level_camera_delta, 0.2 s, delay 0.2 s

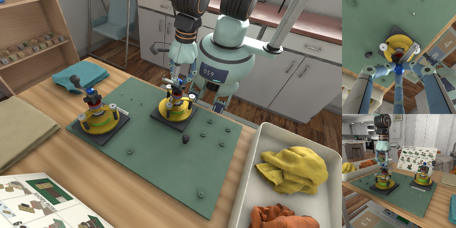R 57 364 483, 0 100 0, 40 1 92, 18, tips 0 -17 146, 15 9 145, -16 8 146. Base. Camera 553, 6 75 66, 100 -8 0

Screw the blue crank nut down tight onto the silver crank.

R500498500500505500510t500495500i505503500m495503500 B500500500
